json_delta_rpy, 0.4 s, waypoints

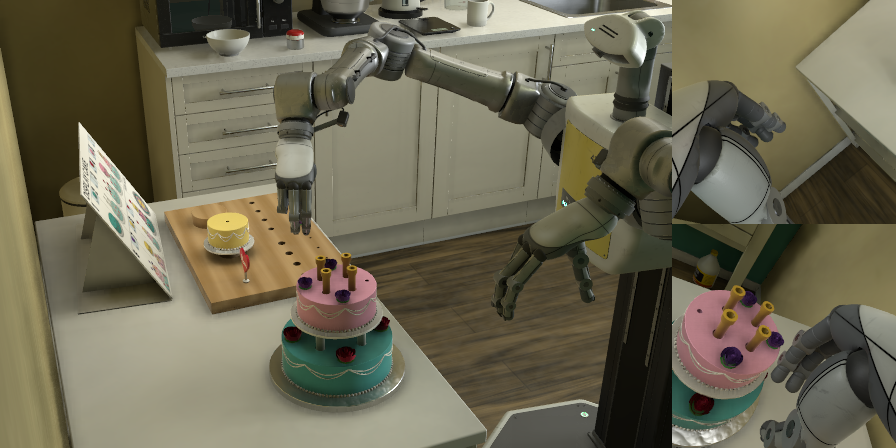R 699 17 252, 1 0 -100, 28 96 0, 35, tips 14 25 134, 25 76 135, 7 76 135, -11 43 71. L 463 499 344, 1 0 -100, -100 0 -1, 104, tips 9 10 133, 25 -112 135, 6 -113 135, -11 -113 131. Base. Camera 956 1390 947, -20 -87 -45, -97 23 -1

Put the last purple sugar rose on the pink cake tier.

{"right": {"position": {"x": -22.3, "y": -135.3, "z": -47.7}, "rotation": {"roll": -0.2, "pitch": 0.6, "yaw": -4.3}, "thumb": {"thumb_x": 0.5, "thumb_y": 0.0, "thumb_z": 0.1}, "index": {"index_x": 0.0, "index_y": 0.2, "index_z": -0.7}, "ring": {"ring_x": 0.0, "ring_y": 0.0, "ring_z": 0.1}}, "left": {"position": {"x": 0.0, "y": 0.4, "z": -0.2}}, "base": {"forward": 0.2, "left": 0.0, "turn_left": 0.0}}
